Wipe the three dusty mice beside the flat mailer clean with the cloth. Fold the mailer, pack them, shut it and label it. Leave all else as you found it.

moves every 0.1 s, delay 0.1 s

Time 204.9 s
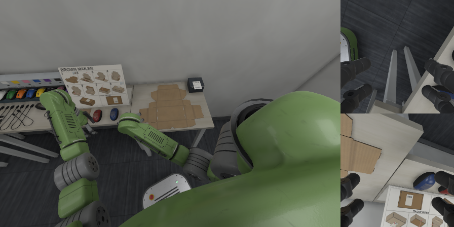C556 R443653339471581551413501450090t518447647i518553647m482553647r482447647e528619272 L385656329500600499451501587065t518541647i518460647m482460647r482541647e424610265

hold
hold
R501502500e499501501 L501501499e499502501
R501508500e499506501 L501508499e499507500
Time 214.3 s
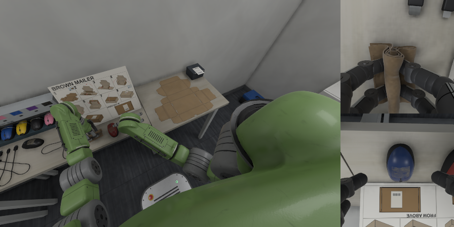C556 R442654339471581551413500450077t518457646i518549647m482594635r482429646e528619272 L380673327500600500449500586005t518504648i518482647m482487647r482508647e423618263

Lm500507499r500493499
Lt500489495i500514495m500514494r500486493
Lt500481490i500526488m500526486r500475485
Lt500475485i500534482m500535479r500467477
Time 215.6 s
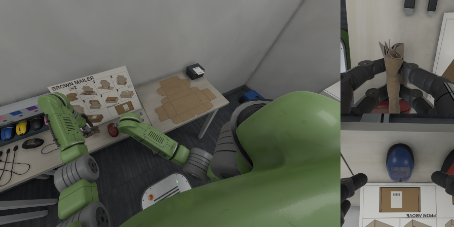C556 R443654339471581551413500450077t518457646i518549647m482594635r482429646e528619272 L383654328499600501455499589002t518501647i518483646m482488647r482506647e424610264

L521476511500526503500
L523484513500529503500
L523489512500530503500
L523492513500530502500
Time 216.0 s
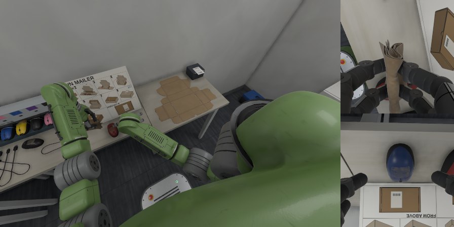C556 R443654339471581551413500450077t518457646i518549647m482594635r482429646e528619272 L391647333495600502493498600002t519501647i518484646m482488647r482506647e428606266

L523493513500530502500
L522493513500529503500
L522494512501529503500
L523494512501530503500
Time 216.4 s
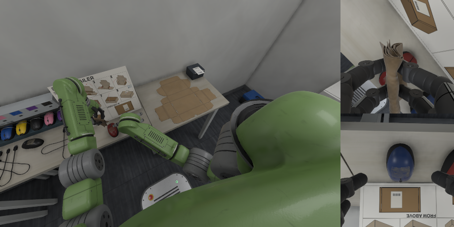C556 R443654339471581551413500450077t518457646i518549647m482594635r482429646e528619272 L400644338493600504535499594002t519501647i518484646m482488647r482506647e433603267

L521494511501528502500
L514495507500518501500r500468479
hold
L501499500500501500500
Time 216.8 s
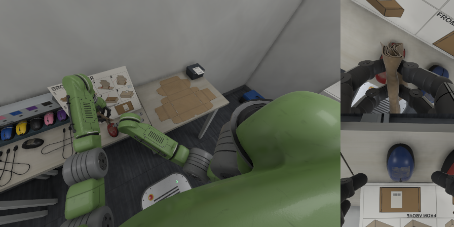C556 R442654339471581551413500450077t518457646i518549647m482594635r482429646e528619272 L406643342492599506558500581002t519501647i518484646m482488647r482506647e435602268

hold
hold
R498509501508500505500
R494518503517500510500
R493523504519499511500
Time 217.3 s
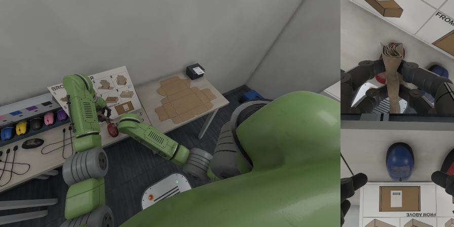C556 R442656340468576556413500450077t518457646i518549647m482594635r482429646e531622270 L406643342492599506558499581002t519501647i518484646m482488647r482506647e435602268

R492520505517499510500
R492518507512499507500
R492515509507499504500
R493513510
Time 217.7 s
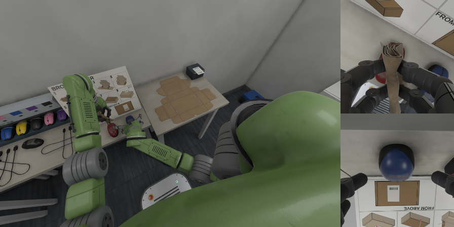C556 R438663343459559570414500449077t518457646i518549647m482594635r482429646e534628268 L406643342492599506558499581002t519501647i518484646m482488647r482506647e435602268

R494512510
R494511510
R495510509
R497506505
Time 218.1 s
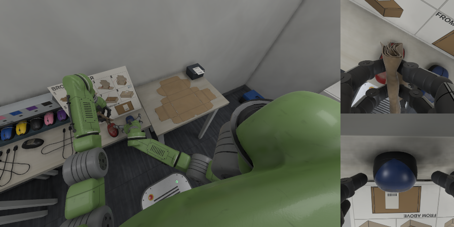C556 R435669347459558570414500449077t518457646i518549647m482594635r482429646e530629270 L406643342492599506558499581002t519501647i518484646m482488647r482506647e435602268

hold
hold
hold
Rt500512499i500482500
Rt500513499
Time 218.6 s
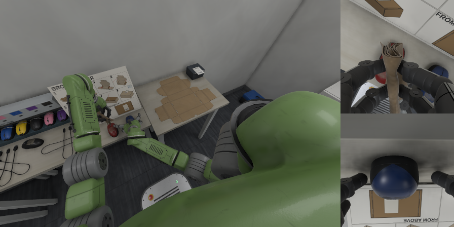C556 R434670348458558570414500449076t518457646i518549647m482594635r482429646e530629270 L406643342492599506558499581002t519501647i518484646m482488647r482506647e435602268

Ri500483500
Rt500506499i500487499
Rt500511497i500485499
Rt500515495
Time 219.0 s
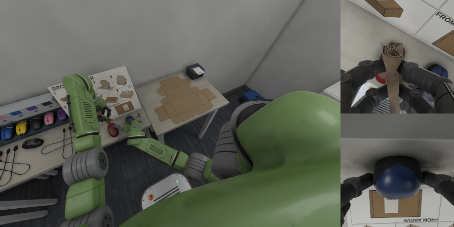C556 R434670348458558570414500449051t518467646i518534647m482594635r482429646e530629270 L406643342492599506558499581002t519501647i518484646m482488647r482506647e435602268

Rt500517495i500485498
Rt500518494
Rt500519494
Rt500519494
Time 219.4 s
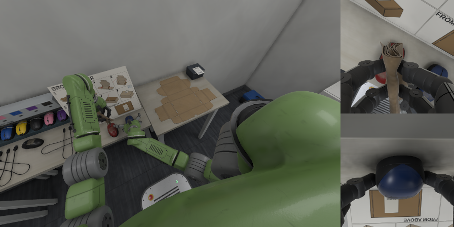C556 R434669348458558570414500449050t518471644i518537648m482594635r482429646e530629270 L406643342492599506558499581002t519501647i518484646m482488647r482506647e435602268

R500500500501500500500
hold
hold
R501500500500495500500
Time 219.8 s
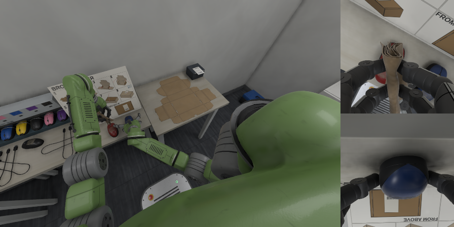C556 R434669349458557571414500449050t518474644i518540648m482594635r482429646e530629270 L406643342492599506558499581002t519501647i518484646m482488647r482506647e435602268

R501501501500489500500
R502501501500485500500
R502500502500483500500
R503501502500481499500
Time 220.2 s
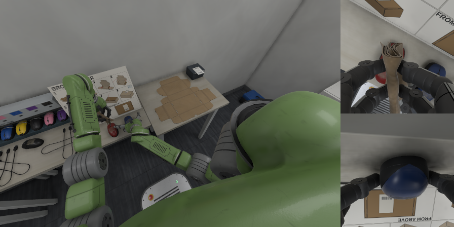C556 R434670349448557563423500436050t518475644i518541648m482594635r482429646e533629270 L406643342492599506558499581002t519501647i518484646m482488647r482506647e435602268

R502500503500481499500 L504500500
R502500502501484500500 L519503507
R501500502501487500500 L536507514
R501500501500492500500 L544512518500501501500
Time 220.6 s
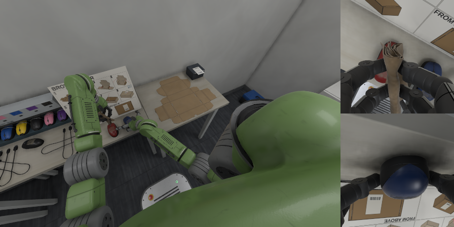C556 R434670350434557549440500420050t518475644i518541648m482594635r482429646e535628270 L411644344492599506558499581002t519501647i518484646m482488647r482506647e438603270

R501500500500496500500 L544518518
L537528515
L528534510501500500500
L515525504
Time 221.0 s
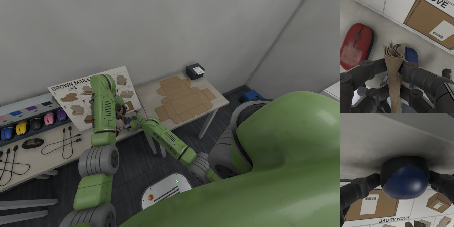C556 R434669350432557545445500417050t518475644i518541648m482594635r482429646e534628270 L427653351491599506559501581002t519501647i518484646m482488647r482506647e444608272

hold
hold
L499499499
L500501499
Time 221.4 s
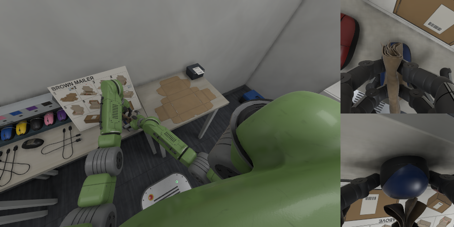C556 R434669350432557545445500417050t518475644i518541648m482594635r482429646e534628270 L429658352491599507559500581002t519501647i518484646m482488647r482506647e445609272

L500507499502501502500
L501512499504502505500
L503509497
L504504496502501502500
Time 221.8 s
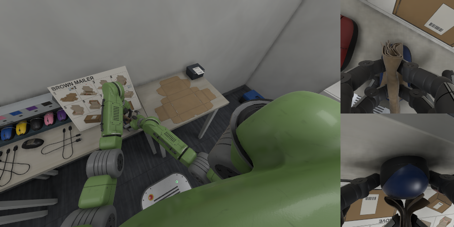C556 R434669350432557545445500417050t518475644i518541648m482594635r482429646e534628270 L430661352487599510560500580002t519501647i518484646m482488647r482506647e446613269

L503501497
L503502497501500501500
L507502492501500502500
L511503487502500503500
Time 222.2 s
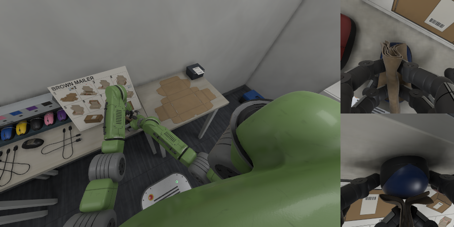C556 R434670350432557545445500417050t518475644i518541648m482594635r482429646e534628270 L431662351486598512560499580002t519501647i518484646m482488647r482506647e448615267

L512504487503500503500
L511505490502500502500
L507504497t499479488i500530486m500530483r500471482
L504504503t499478487i500531484m500532482r500469480
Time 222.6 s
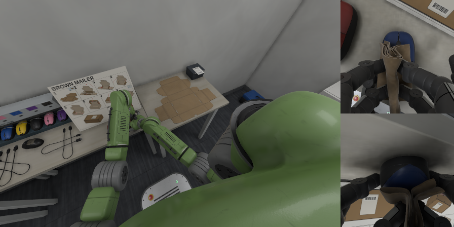C556 R434670350431557545445500416050t518475644i518541648m482596634r482429646e535628270 L435663347482597515560499580002t519501647i518484646m482488647r482506647e450618263

L496502509499499498500t499477486i500533483m500534480r500468479
L488500512498499497500
L482500514497500496500
L481501514497500496500
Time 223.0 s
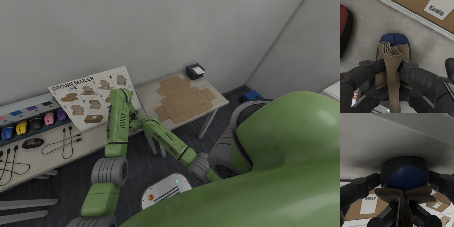C556 R434670350431557545445500416050t519475644i518541648m482595635r482429646e534628270 L432663351485598512560499580002t519502647i518484646m482488647r482506647e447614269

L482502513498500497500
L485502510498500498500
L492500501
L499498493501500501500
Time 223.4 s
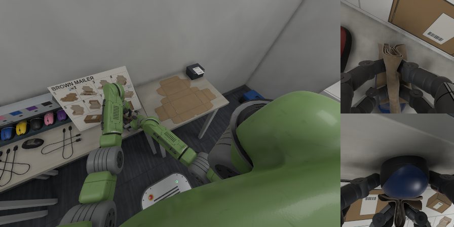C556 R434670350431557545445500416050t519475644i518541648m482595635r482429646e534628270 L426664355490599508560500580002t519502647i518484646m482488647r482506647e444611274

L508499487503500502500t499479487i500530485m500531483r500470481
L514500485503500503500t499477486i500533483m500533481r500468479
L517503485503500504500
L517505486503500504500
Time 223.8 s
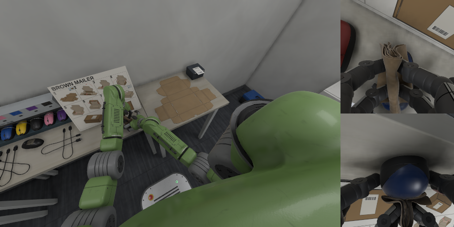C556 R434670350432557545445500417050t519475644i518541648m482595635r482429646e534628270 L429663351487598511560499580002t519502647i518484646m482488647r482506647e447615267

L515508487502500503500
L512509490501500502500
L508508496
L504506502
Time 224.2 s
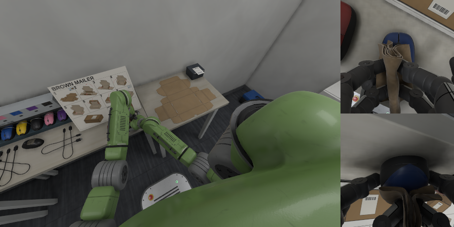C556 R434670350431557545445500416050t519475644i518541648m482595634r482429646e534628270 L434664348482597515560499580002t519502647i518484646m482488647r482506647e449618263

L497504507498500498500r500468479
L489502511497500497500m500534481
L483501514497500497500
L481501515498500497500
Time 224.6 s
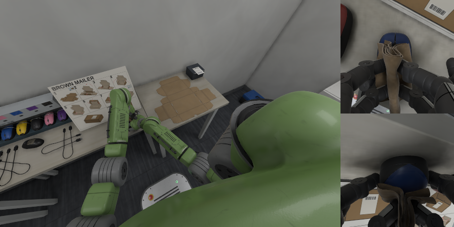C556 R434670350431557545445500416050t519475644i518541648m482595635r482429646e534628271 L432664351486598511560500580002t519502647i518484646m482488647r482506647e447614269

L482502513498500497500
L485502510498500497500
L492500501500500499500
L499498493
